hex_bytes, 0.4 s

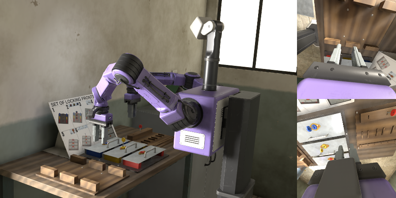R -62 491 2050, 2 100 -2, 51 1 86, 22. L -185 509 1627, 0 100 0, -85 0 52, 36. Base. Camera 667, 1 19 98, 100 -6 0

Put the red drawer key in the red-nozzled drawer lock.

99FD5777E7F78367FCC388008008008008008009EC800800800
